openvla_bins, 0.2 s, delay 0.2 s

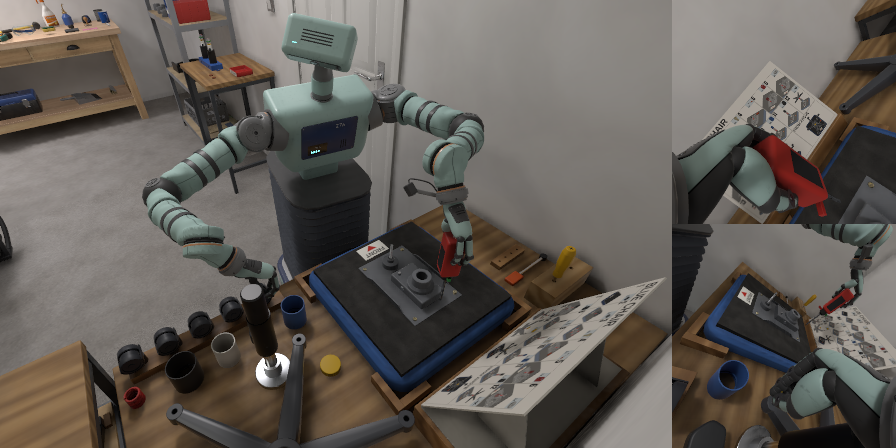R -164 159 837, 4 77 63, 100 -7 3, 0, tips 10 36 103, 18 41 105, 3 42 105. L 250 65 773, 0 78 62, -36 -58 73, 34, tips 1 -15 103, 20 -60 105, 5 -64 106. Base. Camera 839, -3 -77 -64

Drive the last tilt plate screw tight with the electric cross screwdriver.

128 128 128 128 128 128 1 128 128 128 128 128 128 128 128 128 146 122 146 129 148 146 62 129 128 128 128 128 128 128 128 128 128 128 128
